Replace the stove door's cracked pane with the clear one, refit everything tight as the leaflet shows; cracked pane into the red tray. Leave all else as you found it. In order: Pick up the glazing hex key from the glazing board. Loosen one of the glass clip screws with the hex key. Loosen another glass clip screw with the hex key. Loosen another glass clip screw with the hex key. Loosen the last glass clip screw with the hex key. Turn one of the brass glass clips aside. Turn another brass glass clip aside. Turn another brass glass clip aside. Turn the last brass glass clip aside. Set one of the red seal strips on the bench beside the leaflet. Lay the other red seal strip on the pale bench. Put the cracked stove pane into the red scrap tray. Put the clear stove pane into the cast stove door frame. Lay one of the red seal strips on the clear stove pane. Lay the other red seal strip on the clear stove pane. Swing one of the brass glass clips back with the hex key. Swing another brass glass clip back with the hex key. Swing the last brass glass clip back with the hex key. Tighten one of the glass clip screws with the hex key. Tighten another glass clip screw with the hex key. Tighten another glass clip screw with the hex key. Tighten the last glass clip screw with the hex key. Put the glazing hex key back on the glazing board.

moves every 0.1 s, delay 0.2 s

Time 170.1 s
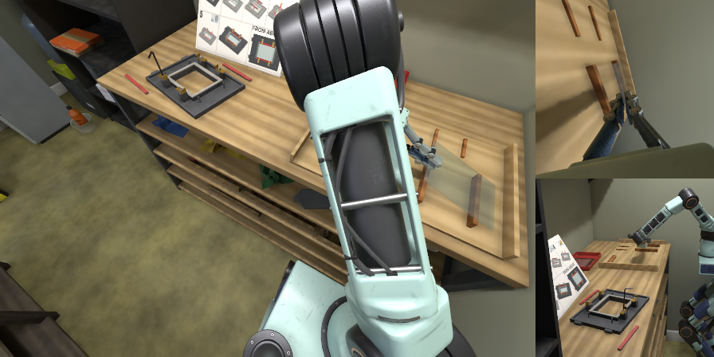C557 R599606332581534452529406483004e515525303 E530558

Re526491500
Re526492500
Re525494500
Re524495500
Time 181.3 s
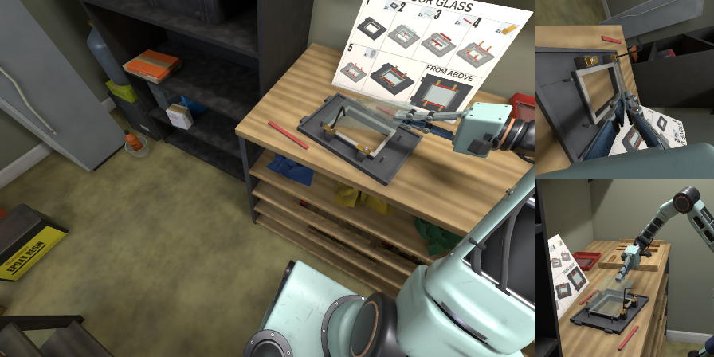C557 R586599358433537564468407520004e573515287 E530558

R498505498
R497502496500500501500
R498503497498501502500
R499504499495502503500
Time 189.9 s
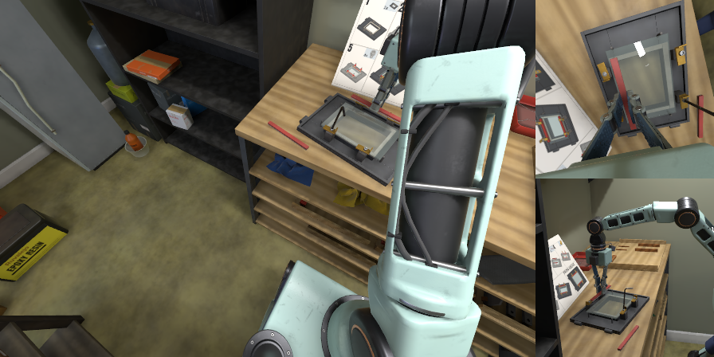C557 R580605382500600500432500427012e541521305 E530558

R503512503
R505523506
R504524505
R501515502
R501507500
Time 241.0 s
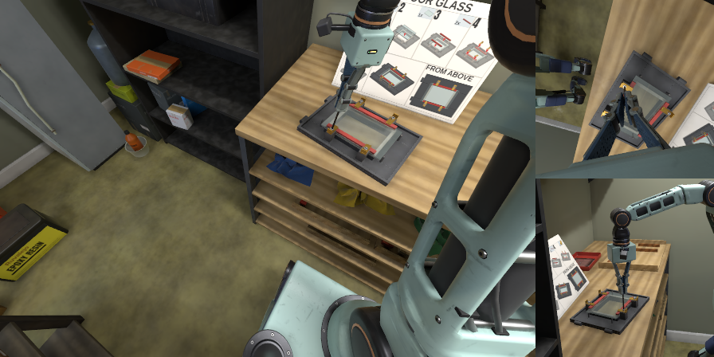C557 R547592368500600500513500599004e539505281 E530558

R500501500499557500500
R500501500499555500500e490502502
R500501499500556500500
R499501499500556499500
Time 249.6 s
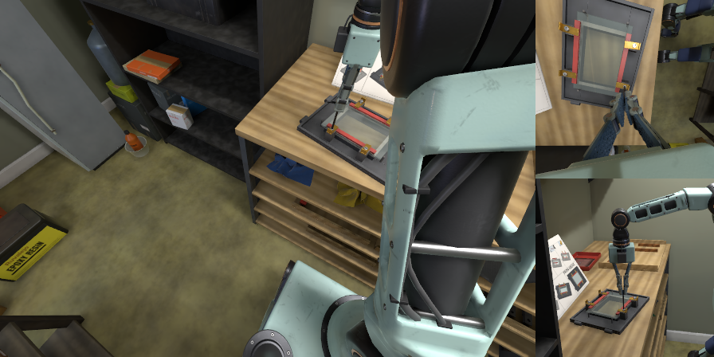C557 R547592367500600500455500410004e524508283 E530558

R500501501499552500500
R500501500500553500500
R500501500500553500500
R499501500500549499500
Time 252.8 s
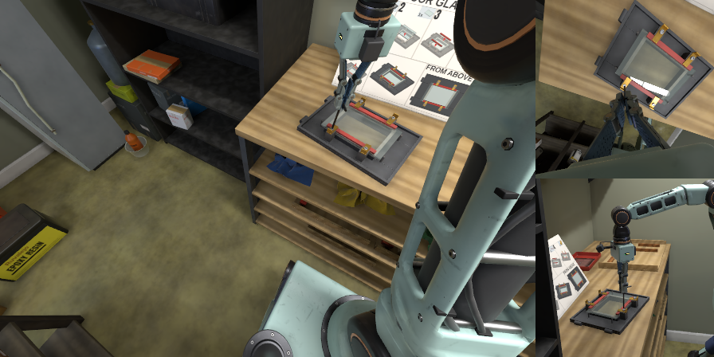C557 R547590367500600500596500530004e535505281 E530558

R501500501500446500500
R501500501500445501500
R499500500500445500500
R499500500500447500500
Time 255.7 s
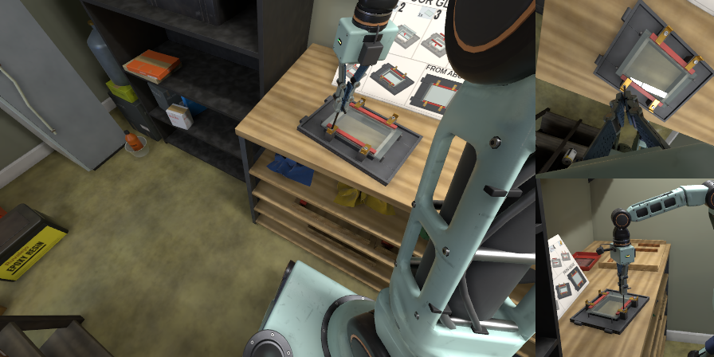C557 R547592367500600500600500494004e533505282 E530558

R500501500500554500500
R500501500500553500500e488502502
R500501500500554500500
R499501500500554499500
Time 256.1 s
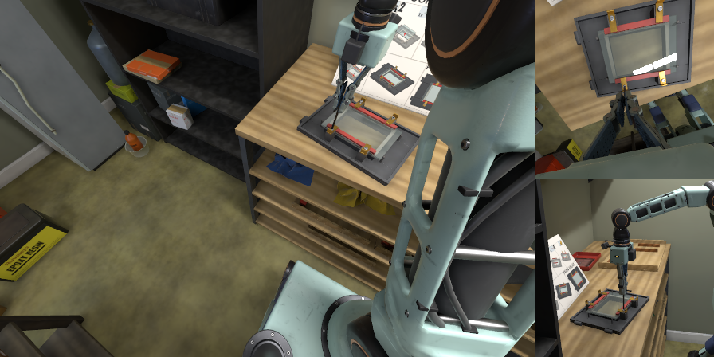C557 R547592367500600500564500424004e530506282 E530558

R499501500500554499500
R500501500500554500500
R499501501500554500500
R499501500500553500500e486506504
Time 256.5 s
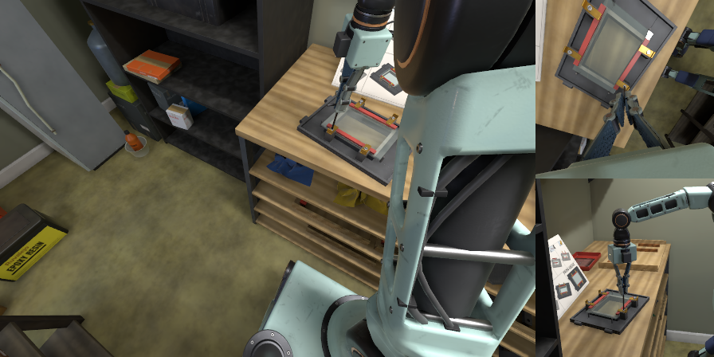C557 R547593367500600500488500401004e525507283 E530558

R500501500500554500500
R500501500500550500500
R500501501499531500500
R500501501499511500500
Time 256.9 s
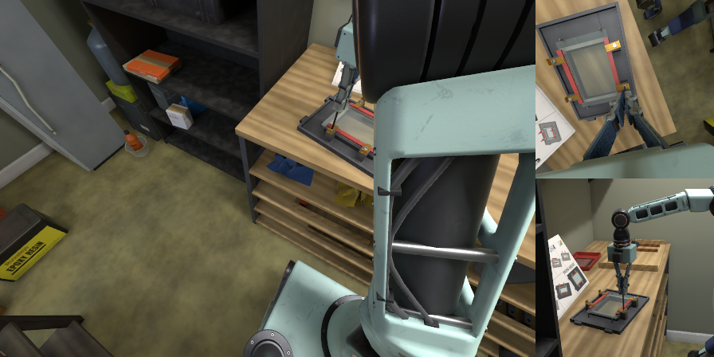C557 R547592367500600501422500438004e520509284 E530558

hold
hold
R500501500500519500500
R500501500500539500500
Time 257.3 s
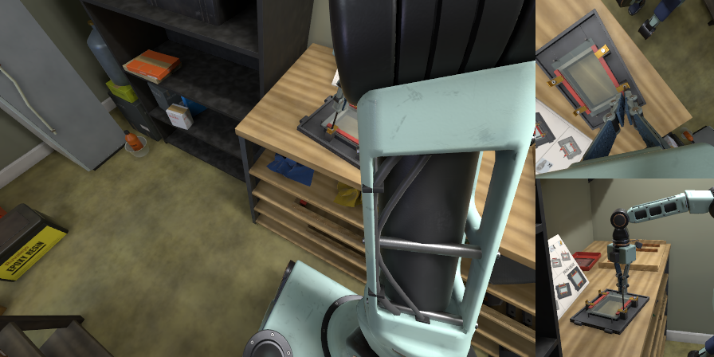C557 R547592368500600500416500446004e519510285 E530558

R500501500500547500500
R500501500500545500500
R499501500500529500500
hold
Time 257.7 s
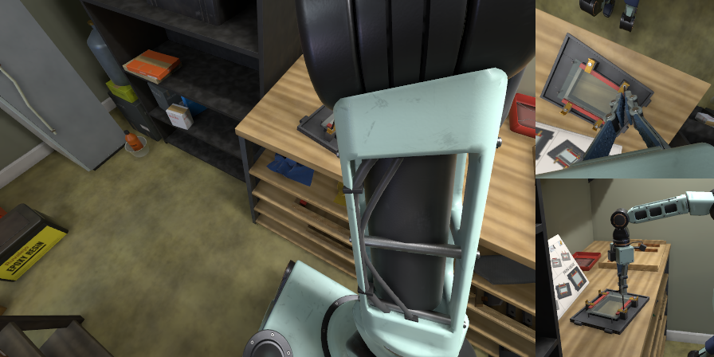C557 R547592367500600501400500506004e515512286 E530558

R499501501499502500500
hold
hold
R500501500500489501500e501500501
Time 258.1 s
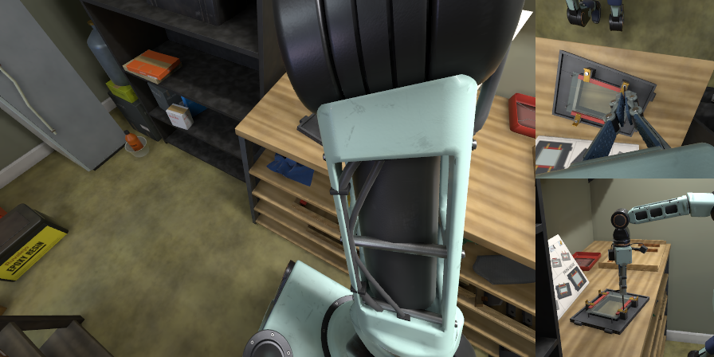C557 R547592368501600500401501515004e514512286 E530558

R500501500500479501500
R500501500500484501500
R499501500500494500500
hold
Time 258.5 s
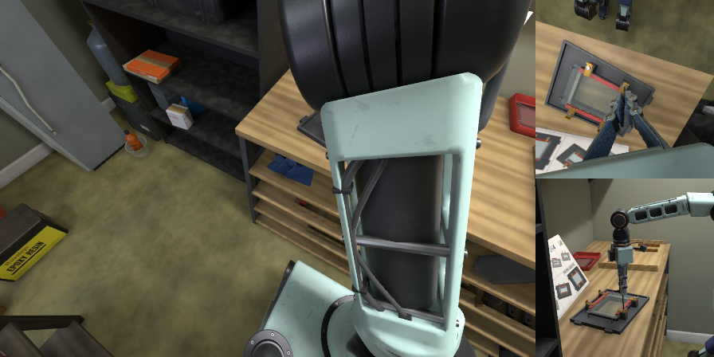C557 R547592368500600500400500495004e515512286 E530558

hold
R500491500
R501483500500496501500
R504486497500478501500
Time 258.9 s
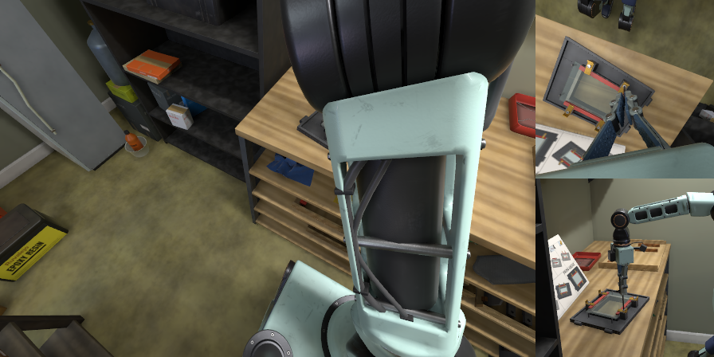C557 R546591367501600500400501494004e515512285 E530558

R507495494500459500500
R508500493500450500500
R508500493500448500500
R508500493500448500500
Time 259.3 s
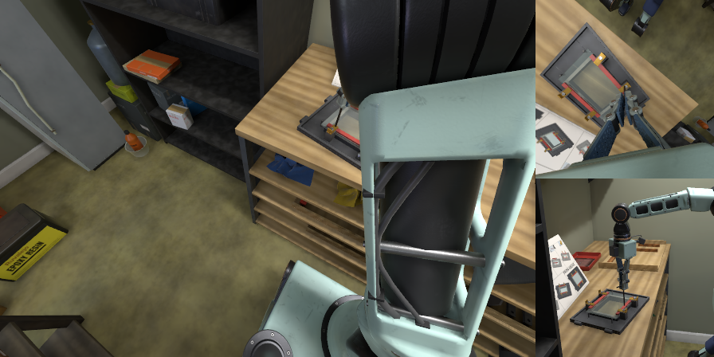C557 R549588365500600500416500446004e521508282 E530558

R508499493500448500500
R508499493500448500500
R508500493500448501500e511495493
R508500492500448501500
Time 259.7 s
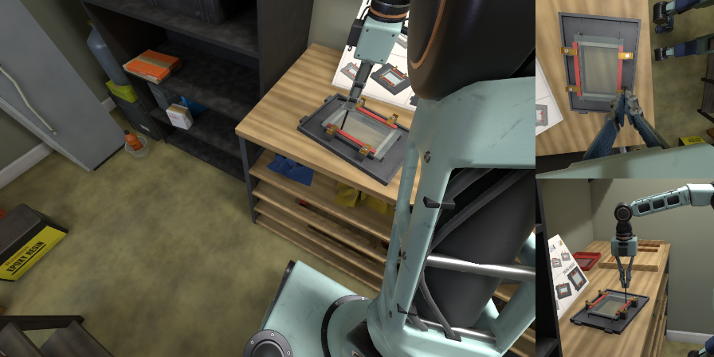C557 R552588362500600500478500402004e528505279 E530558

R508500493500448500500
R508500493500449500500
R507500492500449500500
R507500492500448500500
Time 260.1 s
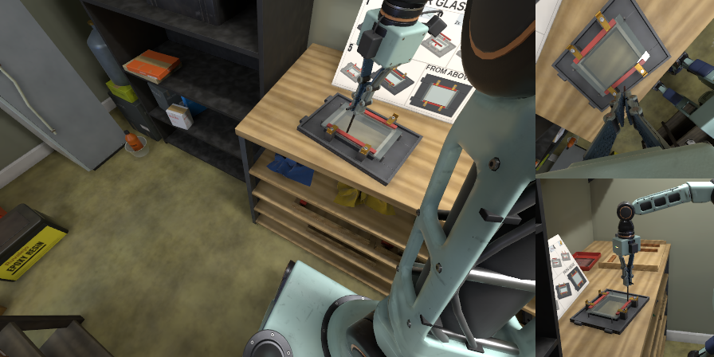C557 R556588359500600500554500416004e533503275 E530558

R508499493500447500500
R508500493500447500500
R507500493500449500500
R508500493500448500500
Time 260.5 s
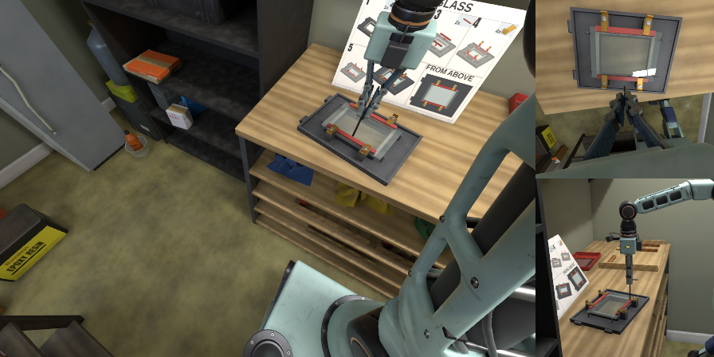C557 R559588356500600500598500478004e537501272 E530558

R508500492500447500500
R508499492500448500500e503498495
R508499493500448500500
R507500493500448500500
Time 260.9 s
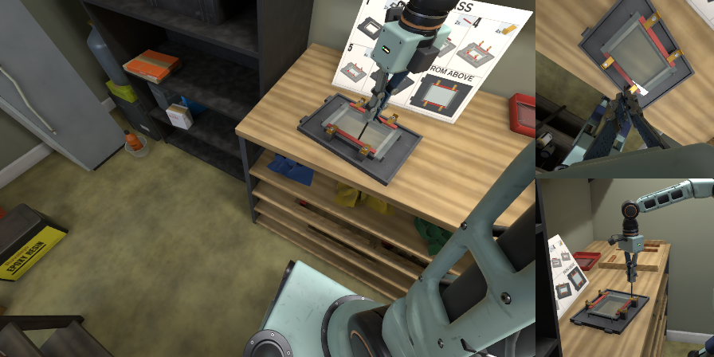C557 R562587353500600500585500553004e540500269 E530558

R508500493500448500500
R508500493500448500500
R508501493500452500500
R505504496500470500500
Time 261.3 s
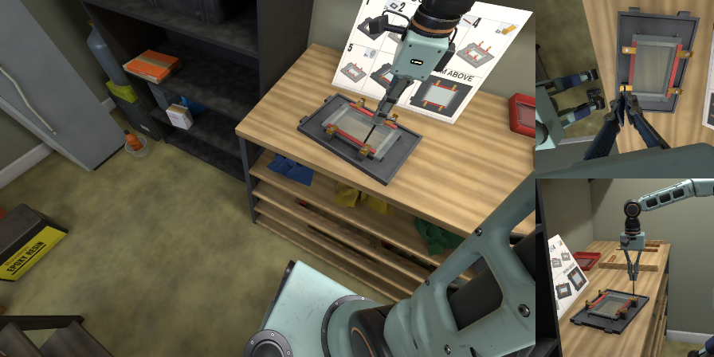C557 R566587350500600500523500597004e542499267 E530558

R501506499500489500500
R499505500
hold
R500500500500500500500
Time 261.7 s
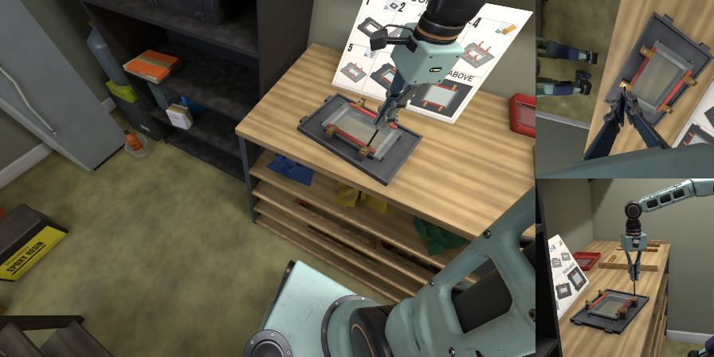C557 R567589348500600500496500600004e543499266 E530558

hold
hold
R500502500
R500504500
R500506500
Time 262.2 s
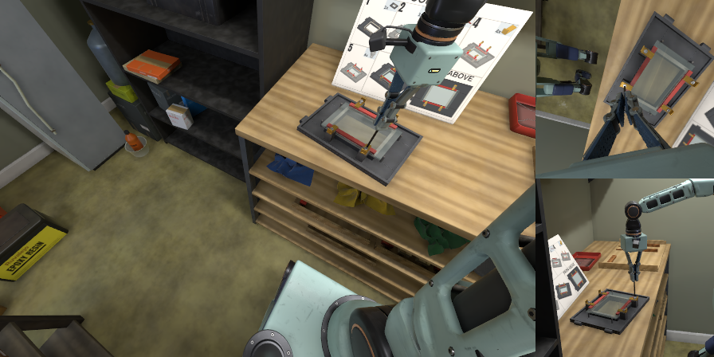C557 R567589348500600500496500600004e543499266 E530558

R500507500
hold
hold
R500502500500522500500
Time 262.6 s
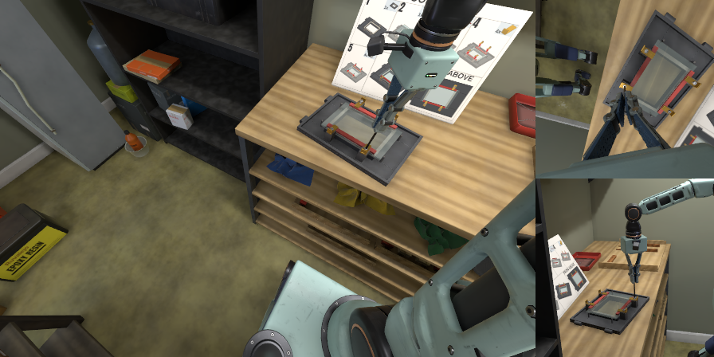C557 R567592349500600500496500600004e543499267 E530558

R500502500500546500500
R500502500500555500500
R500502500499555500500
R500502500499556500500
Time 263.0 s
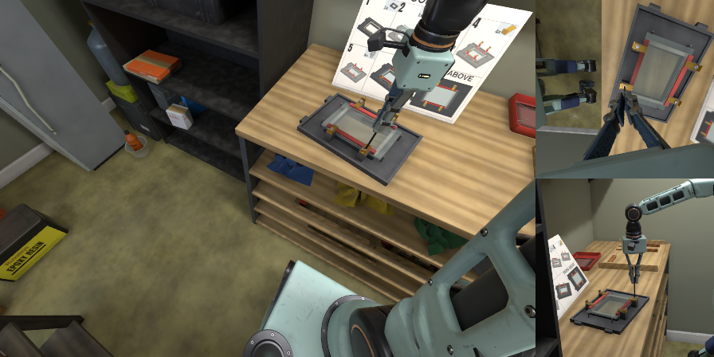C557 R567592349500600500538500592004e542499267 E530558

R500502499500556500500e493501502
R500502499500556500500
R500502500499556500500
R500502500499556500500
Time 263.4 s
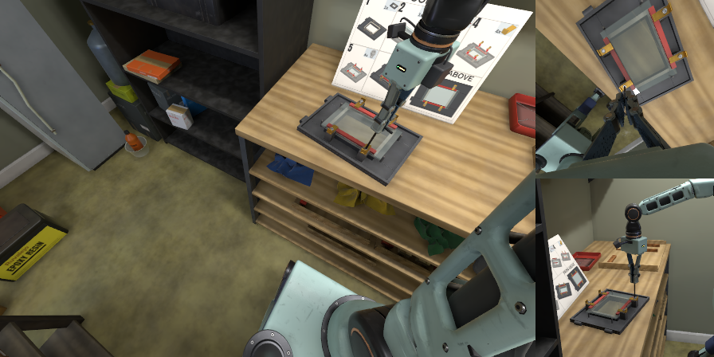C557 R567592348500600501594500534004e540499267 E530558

R499501500499557499500
R499501500500556499500
R500501500500555500500
R500501500500557500500
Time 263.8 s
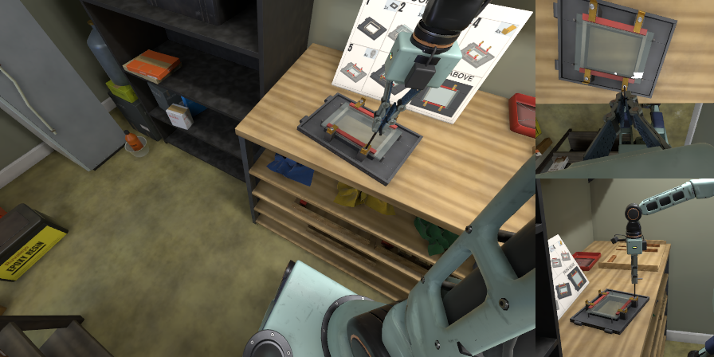C557 R567592348500600500589500454004e539499268 E530558

R500501501499557500500
R500501500500556500500e492501504
R500501500500556500500
R499501500500555499500
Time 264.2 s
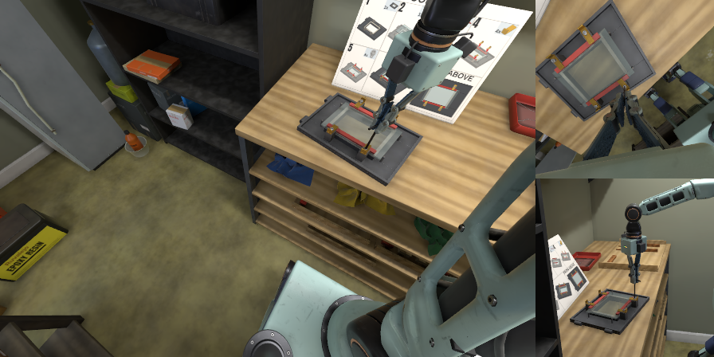C557 R567592348500600500525500403004e536500269 E530558

R500501501499554500500
R500501500500555500500
R500501500500556500500
R500501500500556500500e488503505
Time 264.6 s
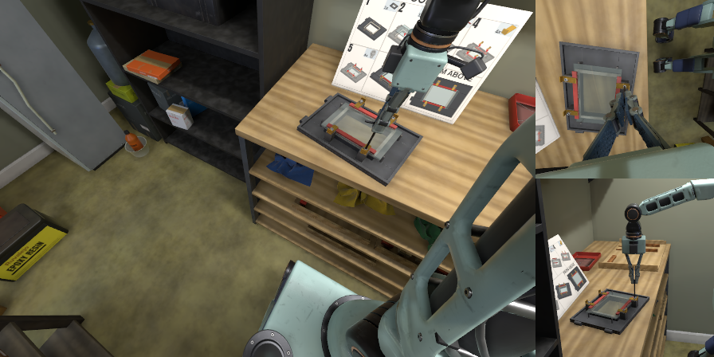C557 R567592349500600500446500416004e534500270 E530558

R500501501499556500500
R499501501499556499500
R499501501499551499500
R500501500500532500500
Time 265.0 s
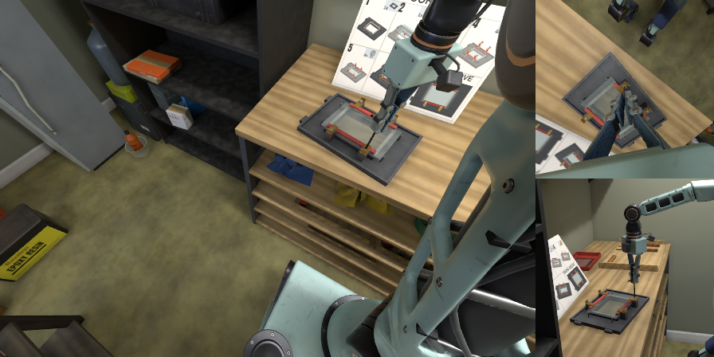C557 R567592349500600500401500485004e529502272 E530558

hold
hold
hold
R499496500
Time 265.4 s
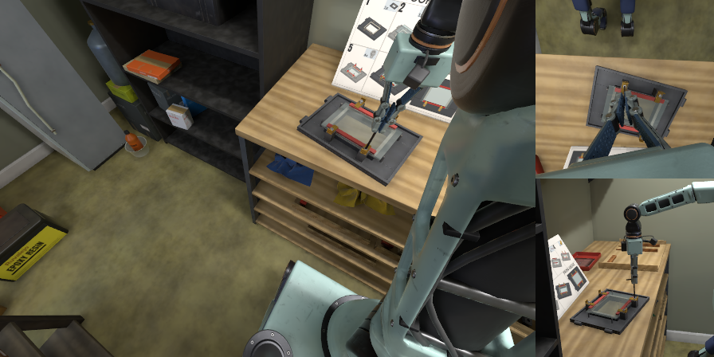C557 R567592349500600500403500523004e527502272 E530558

R499493500500497500500
R500492500500478501500
R500492500500457501500
R500498500500447500500
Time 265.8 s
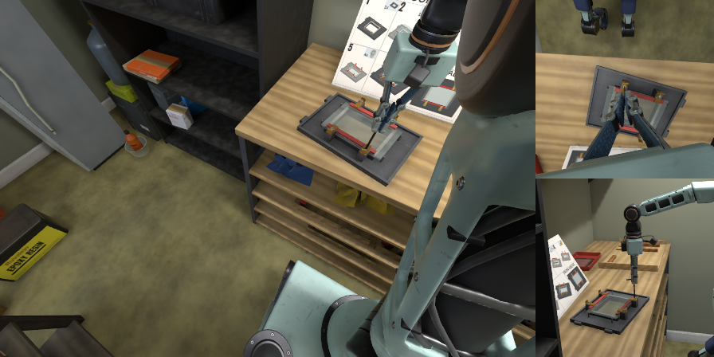C557 R567590349500600500400500510004e528502272 E530558

R500501500500446500500
R500500500500445500500
R501500499501446501500
R500500499501446501500
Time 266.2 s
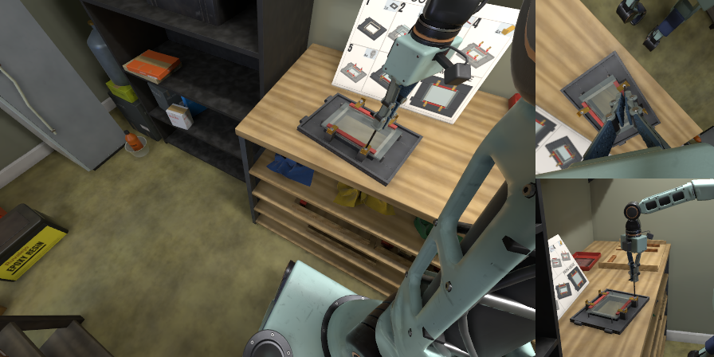C557 R567590349500600500424500435004e533501270 E530558

R500500499500445500500
R500500500500446500500
R500500500500446500500
R500500500500446500500
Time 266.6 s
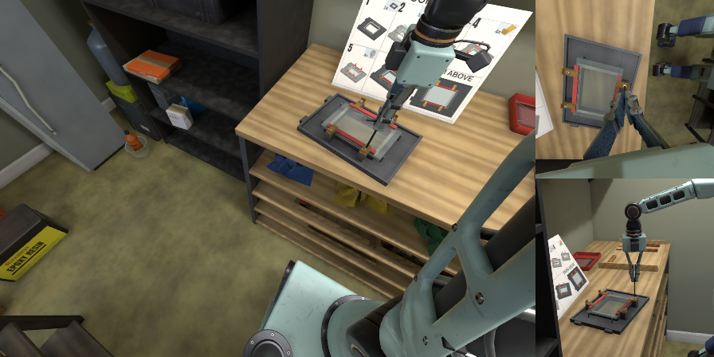C557 R567590348500600500496500400004e537500268 E530558

R500500500500446500500e501500499
R500500500500445500500
R500500500500446500500
R501500500500445500500
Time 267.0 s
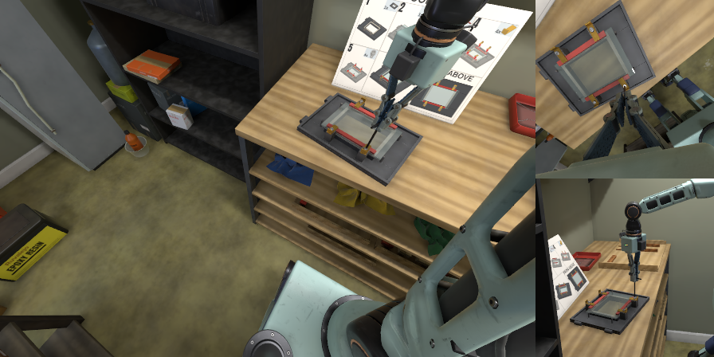C557 R566590348500600500569500428004e538499268 E530558

R501500500500445501500
R500500500500446501500
R500500500500446500500
R500500500500446500500
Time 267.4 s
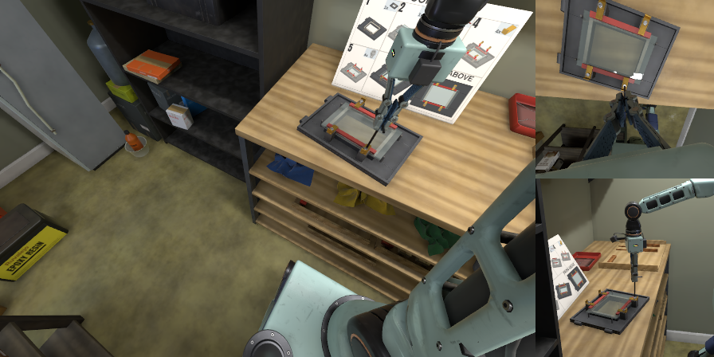C557 R567590348500600500600500502004e540499267 E530558

R500500500500445500500
R500500500501445500500
R500500500501445500500
R500500500500446500500
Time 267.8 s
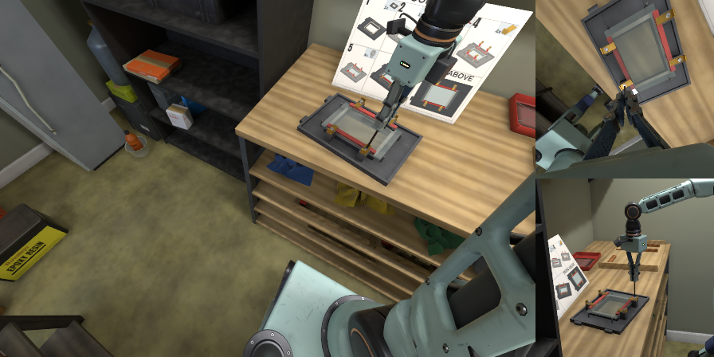C557 R567590348500600500567500574004e542499266 E530558

R500500501500446500500
R500500501500446500500e499500501
R500499500500450500500
R499500500500468500500
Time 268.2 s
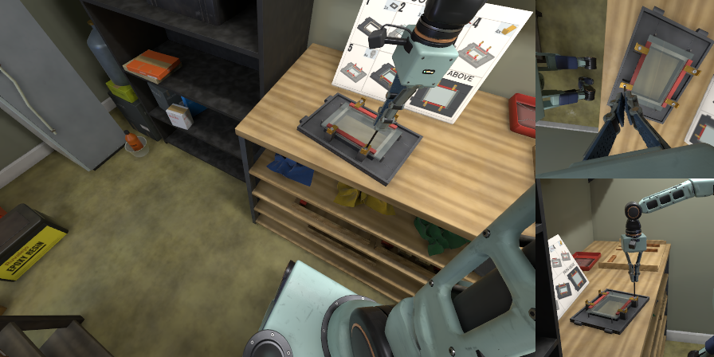C557 R567590349500600500492500600004e542499266 E530558

hold
R500500500500498500500
hold
hold
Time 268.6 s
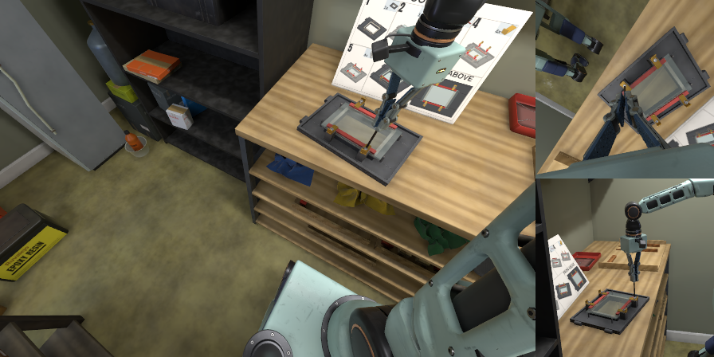C557 R567590349500600500464500593004e543499266 E530558

R500501500
R500503500
R499506500
R499507500500501500500
R500504500500508500500
